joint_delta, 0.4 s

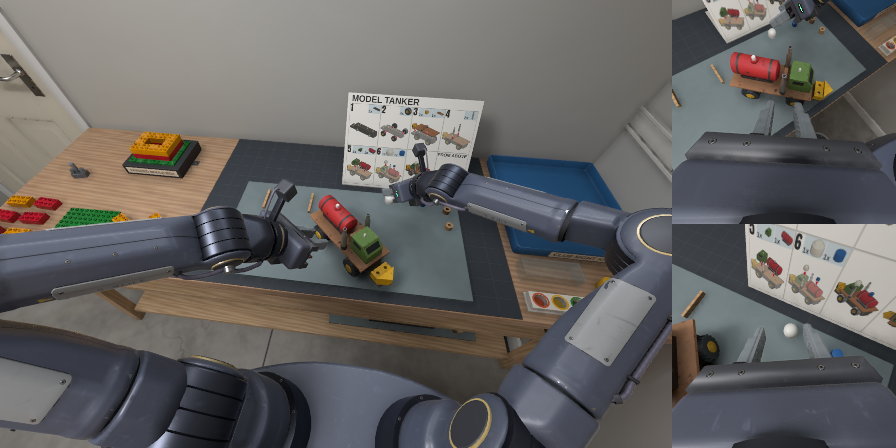R joints 29 57 54 94 86 -32 36, 637 -86 923, 61 37 -70, 52 -86 0, 54. L joints 85 19 113 138 118 -24 30, 371 92 1025, 55 -44 -71, -63 -78 0, 27. Torso joints 494. Base. Camera 47 9 1501, 61 8 -79, 12 -99 0

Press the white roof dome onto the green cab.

R500551466480381543586500 L500498498501499503501500 T501 B500500500
